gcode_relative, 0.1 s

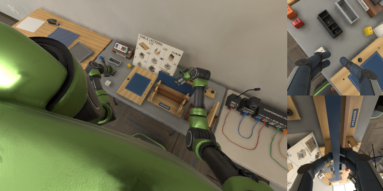R 617 47 990, -10 43 -90, -99 -5 9, 5, tips 0 -11 144, 12 12 146, -12 12 146. L 456 563 904, 28 22 -93, 73 -68 5, 21, tips 0 20 145, 12 -18 147, -12 -18 147. Base. Camera 86 32 1765, 35 20 -91, 50 -87 0

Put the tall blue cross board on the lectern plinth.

T1 G91 G1 X-0.9 Y-0.1 Z-2.8 A0.0 B0.0 C0.0 S0.0
T2 G91 G1 X0.0 Y0.0 Z0.0 A0.0 B0.0 C0.0 S21.1
